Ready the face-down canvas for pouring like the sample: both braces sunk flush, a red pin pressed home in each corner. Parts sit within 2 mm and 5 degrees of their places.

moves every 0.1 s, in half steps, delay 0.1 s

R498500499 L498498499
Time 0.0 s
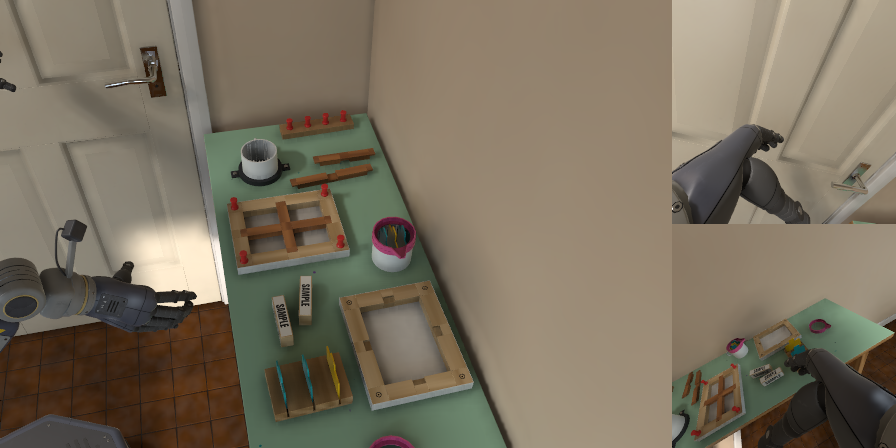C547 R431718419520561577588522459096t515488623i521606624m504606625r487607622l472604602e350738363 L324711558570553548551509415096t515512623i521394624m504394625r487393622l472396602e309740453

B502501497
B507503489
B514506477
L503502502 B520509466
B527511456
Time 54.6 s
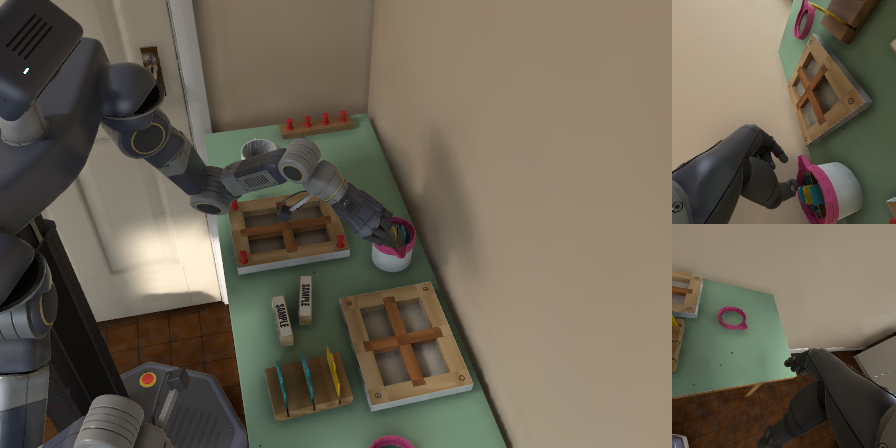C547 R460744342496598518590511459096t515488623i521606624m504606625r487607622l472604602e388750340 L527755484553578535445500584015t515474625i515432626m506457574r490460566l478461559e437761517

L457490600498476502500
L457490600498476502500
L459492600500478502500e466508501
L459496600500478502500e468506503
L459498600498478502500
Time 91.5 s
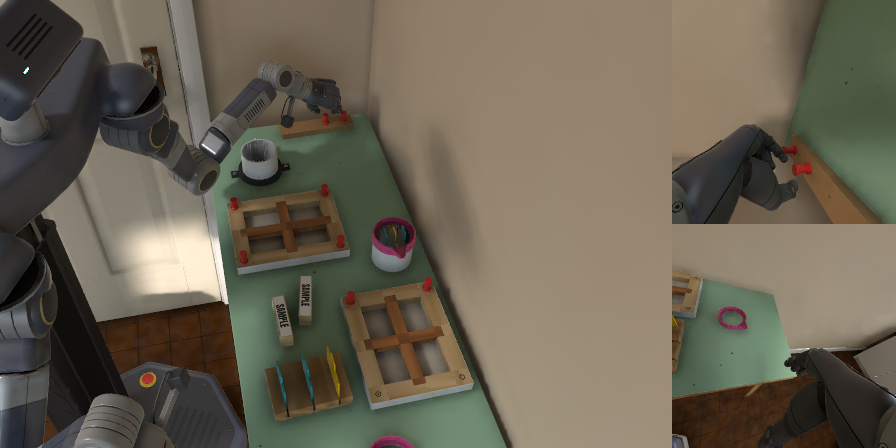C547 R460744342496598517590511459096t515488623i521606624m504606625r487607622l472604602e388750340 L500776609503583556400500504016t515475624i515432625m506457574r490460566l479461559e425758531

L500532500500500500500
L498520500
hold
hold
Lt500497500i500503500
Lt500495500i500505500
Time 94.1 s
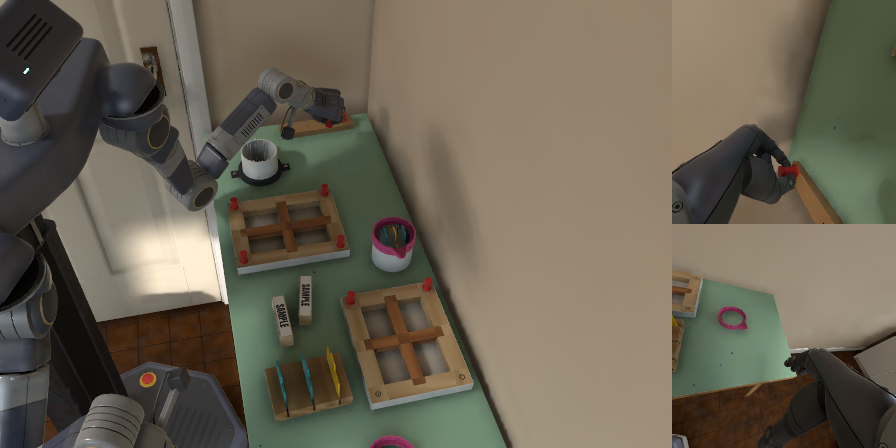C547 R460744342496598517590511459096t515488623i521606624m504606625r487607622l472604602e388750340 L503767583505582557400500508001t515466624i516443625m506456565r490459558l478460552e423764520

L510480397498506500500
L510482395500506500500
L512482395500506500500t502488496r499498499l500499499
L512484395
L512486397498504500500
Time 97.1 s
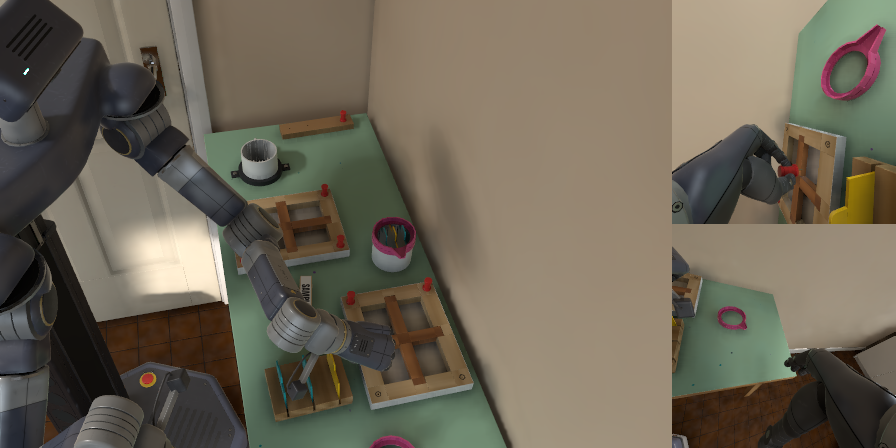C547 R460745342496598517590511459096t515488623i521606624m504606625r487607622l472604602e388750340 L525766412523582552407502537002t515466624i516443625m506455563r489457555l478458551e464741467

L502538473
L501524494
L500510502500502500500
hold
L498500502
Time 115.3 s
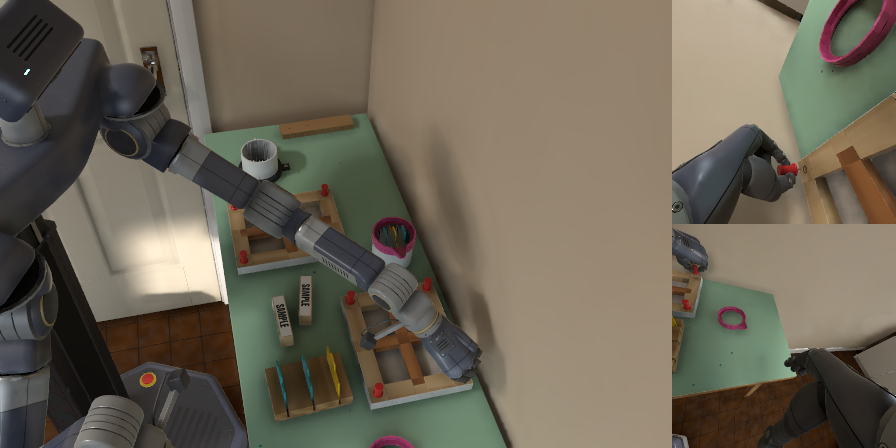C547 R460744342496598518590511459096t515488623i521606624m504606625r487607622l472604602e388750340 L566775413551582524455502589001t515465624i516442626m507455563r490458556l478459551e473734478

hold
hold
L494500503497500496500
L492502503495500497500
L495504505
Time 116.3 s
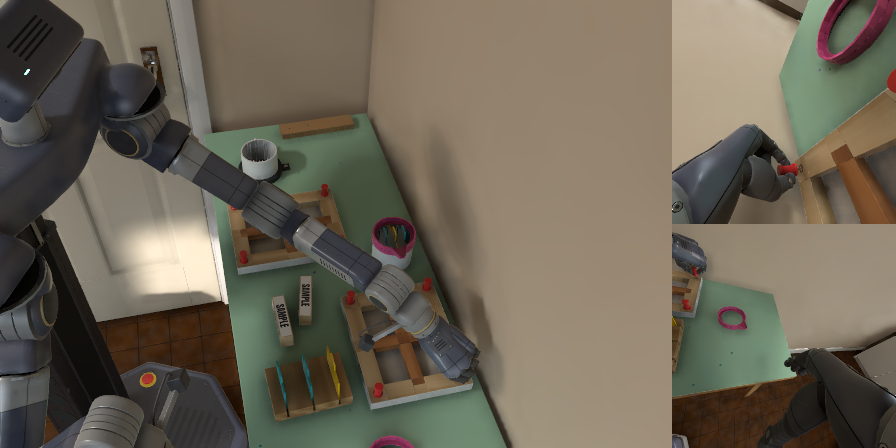C547 R460744342496598518590511459096t515488623i521606624m504606625r487607622l472604602e388750340 L566777413553582523455505589001t515465624i516442626m507455563r490458556l478459551e472736479

L496502503
hold
hold
L498510502500500502500t502484495i503517494r500499500l500499500
L497518505t502483494i503518493
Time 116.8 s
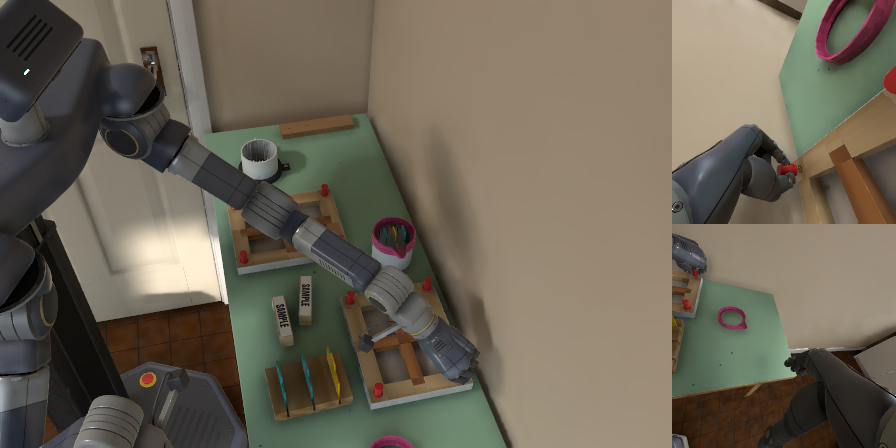C547 R460744342496598518590511459096t515488623i521606624m504606625r487607622l472604602e388750340 L566778413553582522455505589001t515465624i516442626m507455563r490458556l478459551e472736479

L497524507500500502500t503483494
L497532509503500504500
L498538511503498506500
L496546513
L495552517503498508500
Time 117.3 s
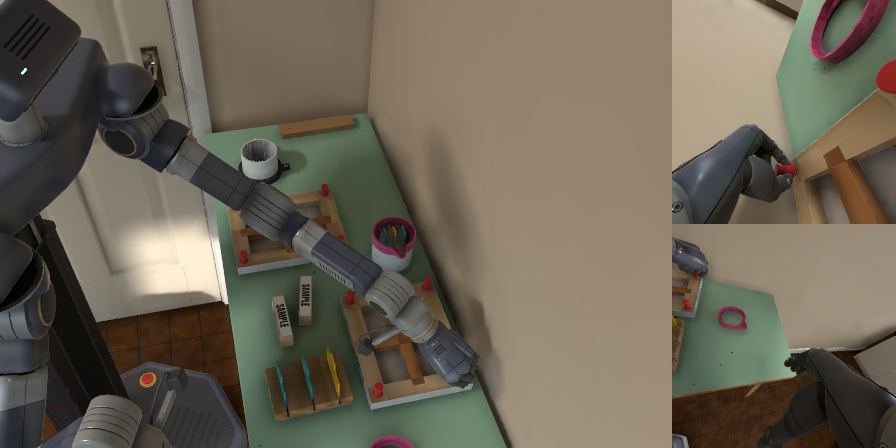C547 R460744342496598518590511459096t515488623i521606624m504606625r487607622l472604602e388750340 L566780413553582522455505589000t510463624i516442626m507455563r490457556l478458551e472736478

L495560519504498510500
hold
L495556519
hold
hold
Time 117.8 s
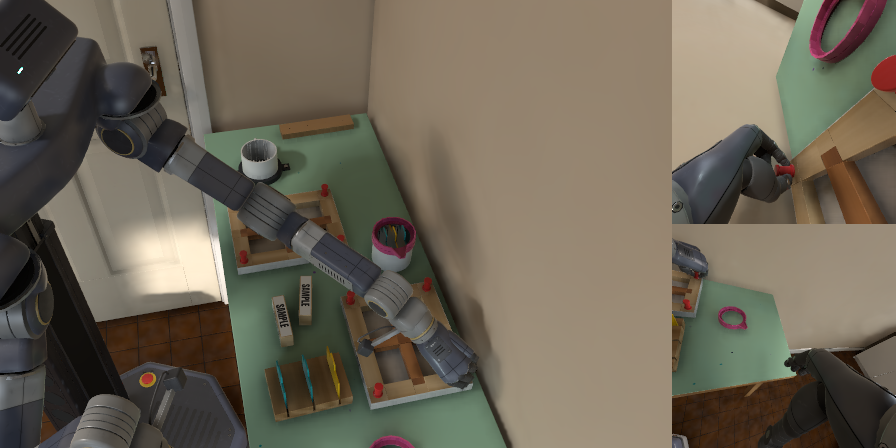C547 R459744342497598517590511459096t515488623i521606624m504606625r487607622l472604602e388750340 L566781413553582521455506589000t510464624i516443625m507455563r490457556l478458551e472736477

L496538515505498507500
L496522511505498505500
L497504509503498504500
L497492507500500502500
L497490505500500500500t505483494m500500499
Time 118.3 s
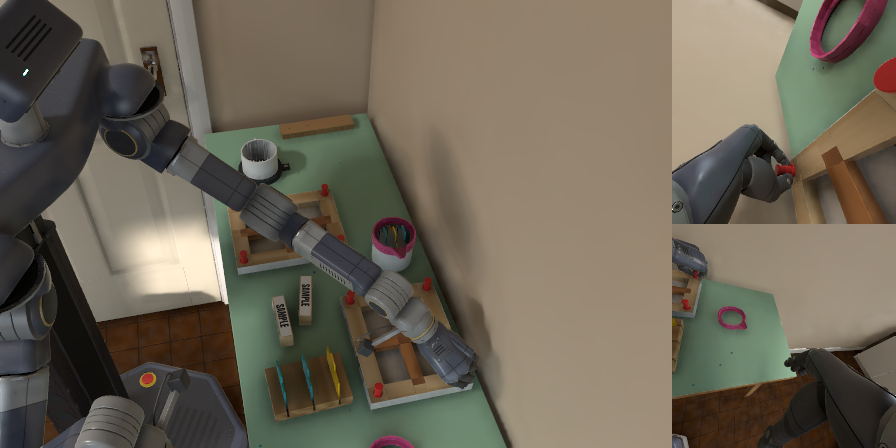C547 R461745342496598518590511459096t515488623i521606624m504606625r487607622l472604602e388750340 L566780413552582522455505589000t512464624i516442625m507455563r490457556l478458551e472737478

hold
Lt502488496i502513495
L498494502t501492498i501508497
hold
L498498502t501493498i501508498m500500501
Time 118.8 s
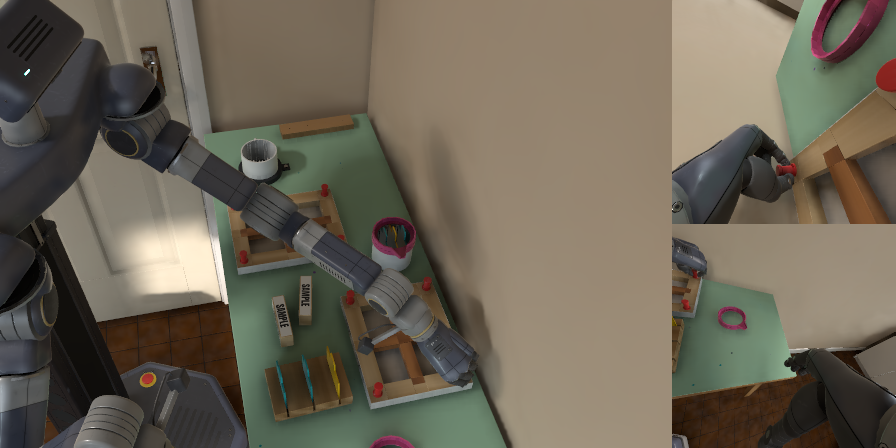C547 R460744342496598518590511459096t515488623i521606624m504606625r487607622l472604602e388750340 L566780413553582522455504589001t513465624i516442625m507455562r490457556l478458551e472737479

L498502502i501507498l501501501
L498504502t501495499i501504499
Lt500499500i500501500m500500499l500499500
Lt500501500i500499500m500500499l499499499
Lt500502500i499498500
Lt500504499i499496499
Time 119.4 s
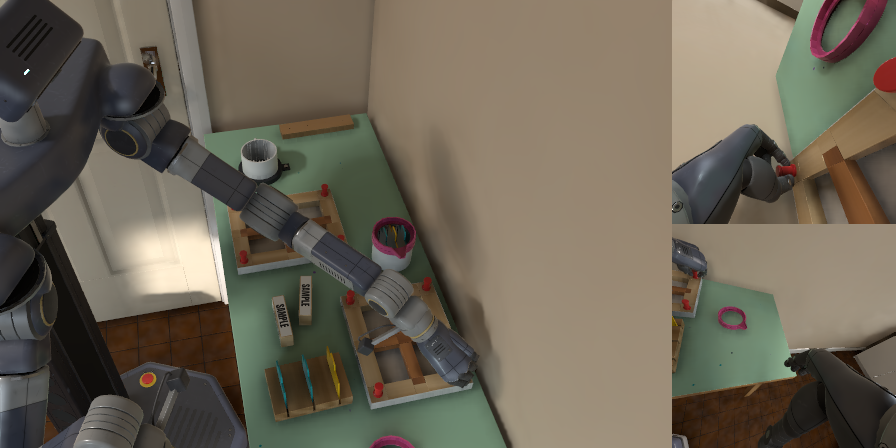C547 R460744342496598518590511459096t515488623i521606624m504606625r487607622l472604602e388750340 L566780413553582522455505589004t512467625i516441626m507455562r490457556l477458551e472737478

Lt501506500i499494500m500500502r500501501l501500501
Lt502505500i500494500r500500503l501502504
Li500496500m500500505r500501504l502503504
Lm500503506l500501503
Lm499501507r500503504l500500502
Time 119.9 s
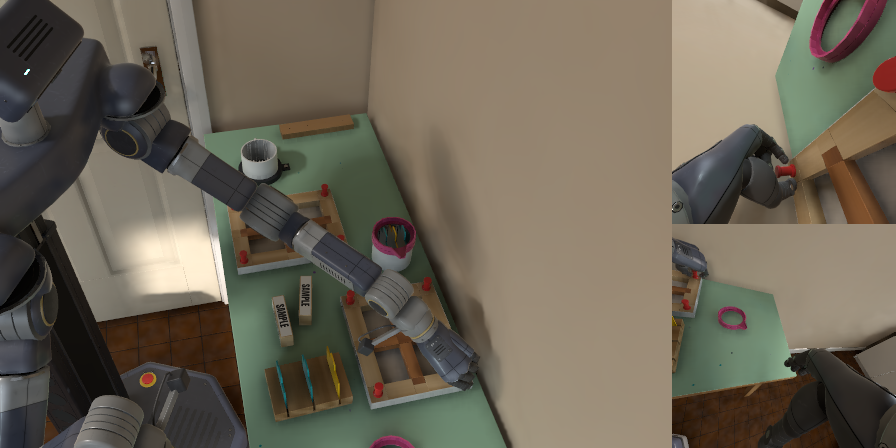C547 R460744342496598518590511459096t515488623i521606624m504606625r487607622l472604602e388750340 L566781413553582522455505589013t514472624i515434625m507456566r490458560l479460554e472737478

L498492502t501500500r500502504l500500502
L498476502m500499504
L495456505t501507500i500494500r500500502l500500502e510488511
L487440508t500515500i499485500m500500502r500500502
L478432512t500520500i500481500l500500502
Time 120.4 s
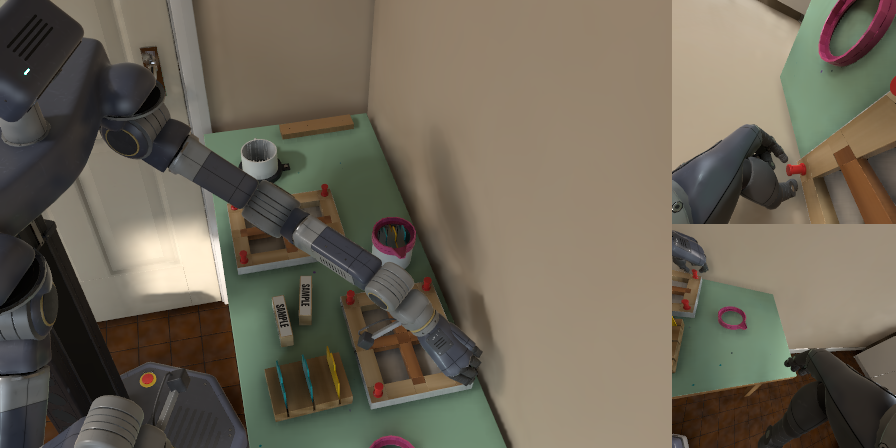C547 R460744342496598518590511459096t515488623i521606624m504606625r487607622l472604602e388750340 L566774413553582522455505589018t515476624i515430625m507457573r490460564l478460557e473736480

L463428520l501501502
L452428528t500508500
L448436530
L451448526
L463462520
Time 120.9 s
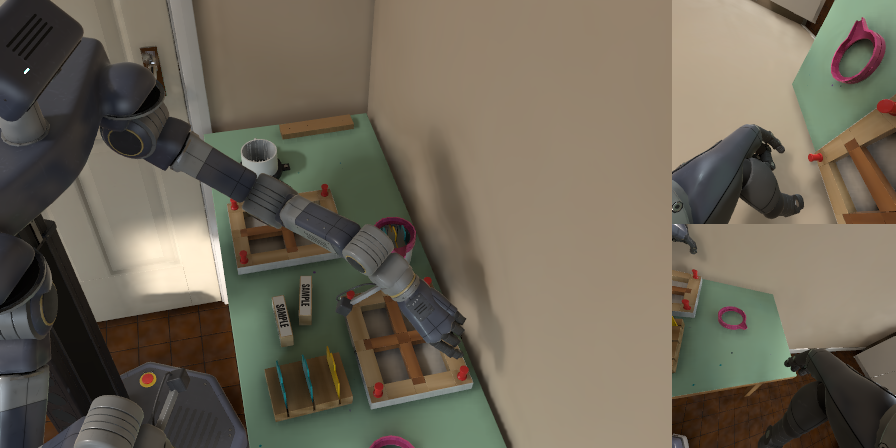C547 R460744342496598518590511459096t515488623i521606624m504606625r487607622l472604602e388750341 L555755419553582522455505589044t515494624i515413625m506457574r490460566l479461560e472739488

L476478514
L489490508
hold
hold
hold
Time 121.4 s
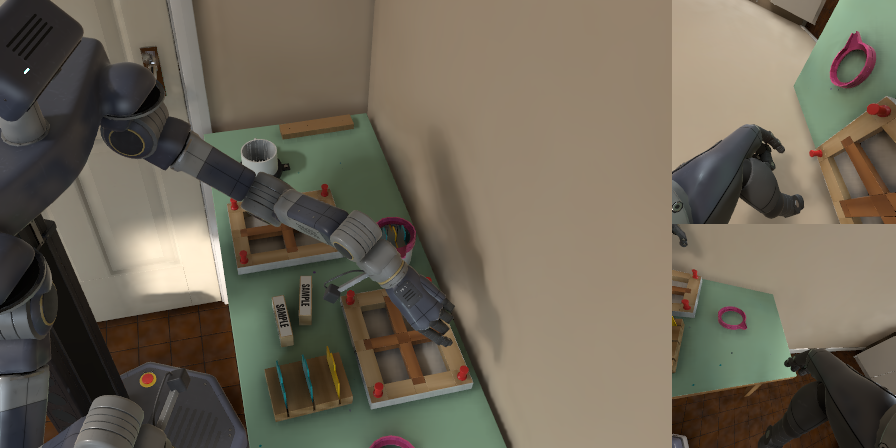C547 R460744342496598518590511459096t515488623i521606624m504606625r487607622l472604602e388750340 L550751421553582522455505589044t515494624i515413625m506457574r490460566l479461560e471740491

hold
hold
hold
hold
hold
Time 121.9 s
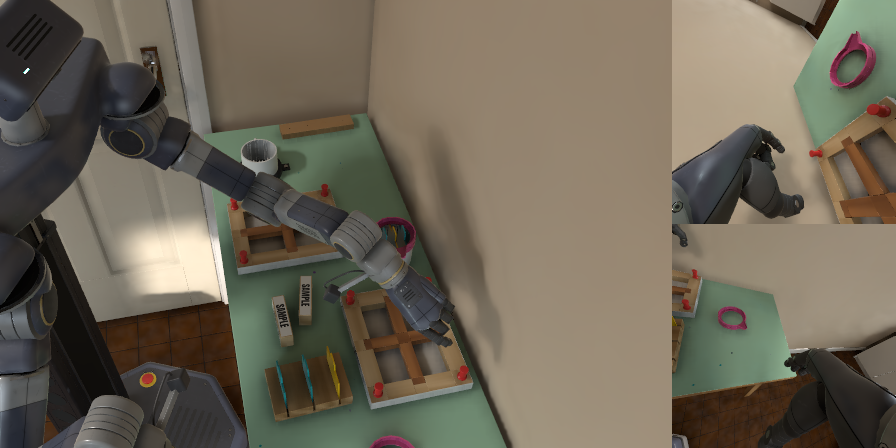C547 R460744342496598518590511459096t515488623i521606624m504606625r487607622l472604602e388750340 L550751421553582522455505589044t515494624i515413625m506457574r490460566l479461560e471740491

done
